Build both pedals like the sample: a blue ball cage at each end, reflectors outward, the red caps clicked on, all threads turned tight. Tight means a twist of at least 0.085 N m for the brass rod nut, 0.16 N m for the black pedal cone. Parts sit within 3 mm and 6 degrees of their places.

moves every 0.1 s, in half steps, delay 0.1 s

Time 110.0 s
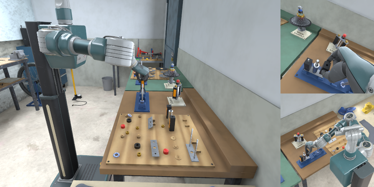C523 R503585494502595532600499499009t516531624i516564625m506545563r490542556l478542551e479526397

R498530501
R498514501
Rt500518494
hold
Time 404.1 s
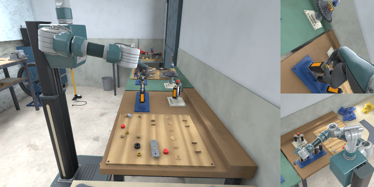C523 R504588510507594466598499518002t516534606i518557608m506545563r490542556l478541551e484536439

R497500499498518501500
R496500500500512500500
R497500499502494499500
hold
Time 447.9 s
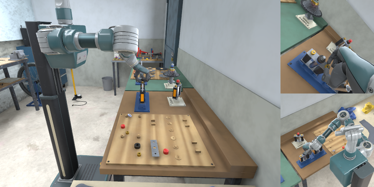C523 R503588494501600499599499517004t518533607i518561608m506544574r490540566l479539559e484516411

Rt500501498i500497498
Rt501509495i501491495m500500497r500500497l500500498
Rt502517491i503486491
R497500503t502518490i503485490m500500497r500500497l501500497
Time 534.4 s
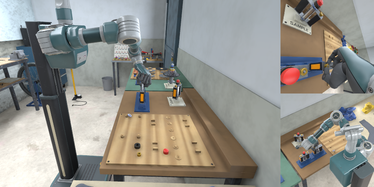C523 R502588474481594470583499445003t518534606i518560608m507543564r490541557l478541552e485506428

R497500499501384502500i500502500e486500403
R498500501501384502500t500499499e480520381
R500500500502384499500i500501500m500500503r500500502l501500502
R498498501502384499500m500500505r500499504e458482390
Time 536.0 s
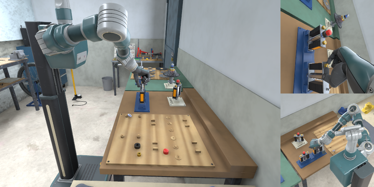C523 R504588474526594477567500575002t518535606i519560608m506543574r491540566l479539560e476502394

R499502503500620500500t501509495i501491495m500500497r500500497
R497500503498622501500t502510494i502491495m500500497r500500497l500500497e533538599
R496498502498624501500t502511495i502490495m500500497r500500497
R496498502498624501500m500500497r500500497l501500498e516530583
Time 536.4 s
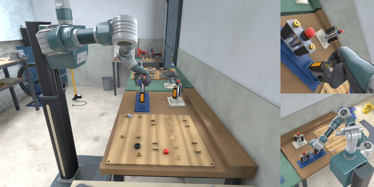C523 R503588473501594466600500503001t518535605i518558607m506543571r490540563l479540557e483509413

R496500502496622502500m500500497r500500497l501501498e508492584
R496500502496596500500m500500497r500500497l500501498e502476567
R497498503497550499500
Rm500500497r500501498l500500498
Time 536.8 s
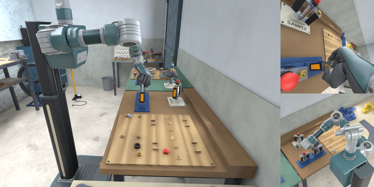C523 R502588474476594475571499429001t518535606i518558608m506544567r490540560l479540554e486509429

hold
Ri502489494m500501497r500501498l500501498
hold
hold
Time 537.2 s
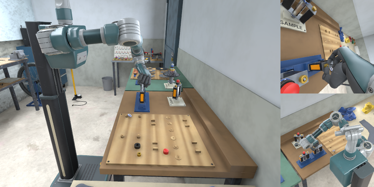C523 R502588474475594476566499425001t518535606i518558608m506544564r491541557l479541552e485509430

R499500503r499501499l500501499
hold
hold
R499498503500486500500t501508496i502492496r500501500
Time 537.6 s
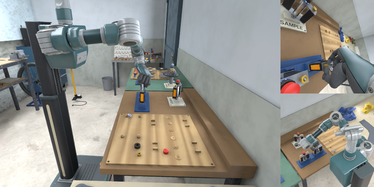C523 R502588474475594476566499425001t518535606i518558608m506545563r490542556l478542551e486509430

R499498503500464500500t500503499i500497499
R499498503502432499500t500499500i500501500r500499500e494468478
R499500503502404499500t500498500r500499500
R496500502500388500500t500498500i500502499
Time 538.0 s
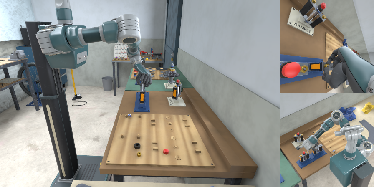C523 R503588474484594470588499452003t518534606i518560609m506545563r490542556l478542551e485506428

R496500500500384500500t500498500e488506407
R497498499500384500500t500498500i500502500e480518381
R499500498502384499500t500499500i500502500m500500502r500500502l500499501
R498498501502384499500m500499506r500499504l500498503e458482390
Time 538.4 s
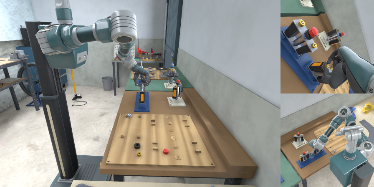C523 R503588474511594467595500532007t518532606i518562608m506545563r490541556l478542551e482504411

R496498502502392499500m500500506r500499503l501498506
R499498503502432499500m500500506r500499506l500499504
R501500502502474499500m500500505l500500503
Rm500499504r500500504l500500502
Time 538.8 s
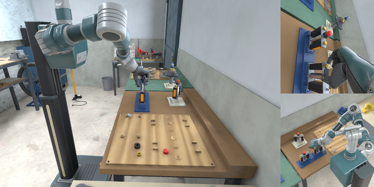C523 R504587474529594479558500581007t518532606i518563608m506544570r490540562l478540556e475501393

Rm500500502r500500502
R498500501t500502500i500497500m500500502r500500502l501499502
R498500501500506500500t500505500i500495500l501499502
R498500501498518501500i500495500e508500512
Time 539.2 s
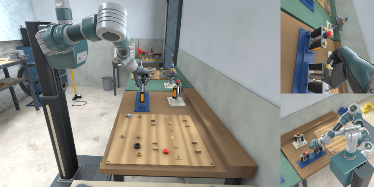C523 R504588474529594480559500581005t518533606i518561608m506543574r490540565l478539559e474501392

R499502503499558503500t500500501i501495500e525510550
R499502503498596501500t500500499i500498498
R499502503500618500500t501505496i501494496m500500497r500501498l500500498e543532602
R498500501499622498500t502511494i502492495r500500497
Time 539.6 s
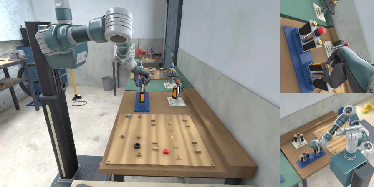C523 R504588474515594469589500545003t517533607i518558607m506543574r490540566l479539560e479503401

R498498501497624499500t502511494i502491495m500500497r500500497l501500497e528542595
R496498502498624501500t502512494i502490495m500500497r500500497e521544587
R495500503498624501500m500500497r500500497l501501497e513522580
R495500503498614501500m500500497r500500497e505492573
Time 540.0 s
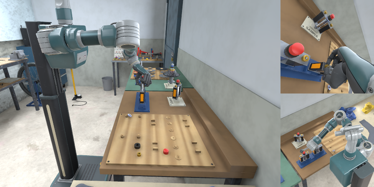C523 R503588473487594469592500460002t517534606i520558607m506543570r490540562l479539556e485511420

R495498503498574501500i500490496m500500497r500500497l500500498
R496498502498530501500m500500497r500501497l500500498
hold
Ri502490494m500500497r500501498l500501498
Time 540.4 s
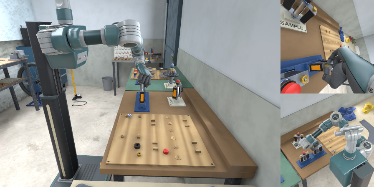C523 R502588474474594477566499425002t517534606i518558608m506544566r490541558l479540553e486511429

Rt502509496i501492496m500500498
R498500501500498500500t501503499i501497499m500500501r500500501l500500501
Rt500499500i500501500
R497500499500498500500t500498500
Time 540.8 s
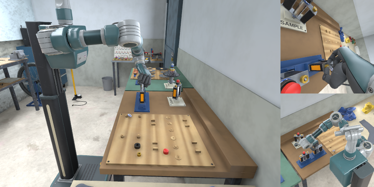C523 R502588474474594476566499425002t517534606i518558608m506543565r491541558l479540553e486511429

Rt500498500i499502500
R498500501t500497501i499503500
Rt500498500
R499496503t500498500i499503500m500500501
R498480501t500497500i499504500m500500504r500499503l501499502e497474503
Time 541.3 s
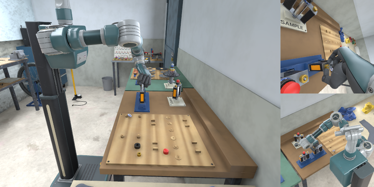C523 R502588474474594476567500426007t517531607i518562608m506544566r491541559l479540553e486511429

R497460497500498500500m500500506r500498503l501498503e493446503
R497442484501492497500t501499500m500500506r500500505e489438481
R497436464503484497500r499501504l500500502e485442448
R495440436505472496500m500500502r499501503l500500502e478446413
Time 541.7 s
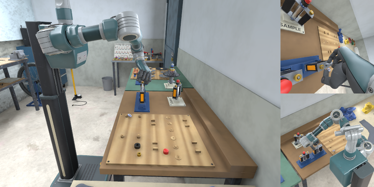C523 R502581473475594476569499427012t517528607i517565608m506543572r491539562l479538556e484502428

R496452414506462495500r500500502e467450390
R494466397507456497500l500500502e453462365
R494478391507454497500r500500501e439474354
R491490390509454496500e424502346
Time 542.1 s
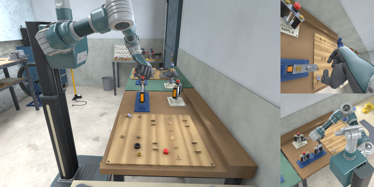C523 R502571456484596475584500446011t518528607i517566608m506543574r490540565l479538558e478492406

R492498391509452496500
R494506391509452496500
R494508391510452498500
R494514391510452498500
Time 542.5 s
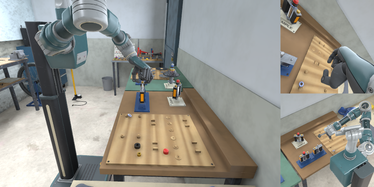C523 R501570433495597478598500478011t518528607i517566608m506543574r490540566l479539559e458494374

R494518392510452498500
R494522392509454500500e334586418
R494526392510454502500
R495530394508454503500
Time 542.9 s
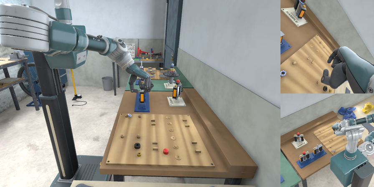C523 R500574411501599485599501512011t518528607i517566608m506543574r490540566l479539559e425508350

R497532398509454500500
R498536400507456501500
R497542402508458503500
R497548407506458504500
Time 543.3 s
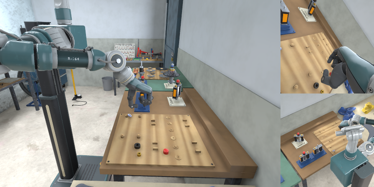C523 R499581389503600492590501543011t518528607i517566608m506543574r490540566l479539559e404519346

R498558410506458504500
R498568419506462504500
R498576433505468502500
R496576453503478501500
